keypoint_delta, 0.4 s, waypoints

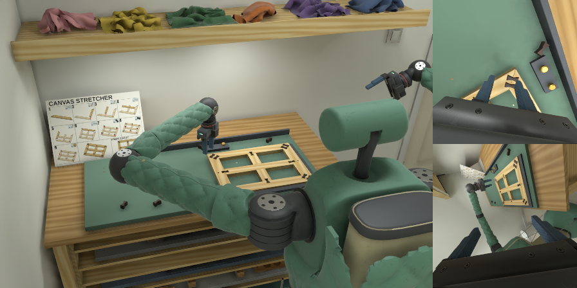R 652 808 1592, -84 50 -19, 51 86 3, 110. L -31 1073 1608, 0 100 0, 50 0 87, 44. Base. Camera 1168, 0 55 84, 100 0 0

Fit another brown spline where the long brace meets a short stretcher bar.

R499499499499500500500500500 L395490400496501502504501498 B500500500
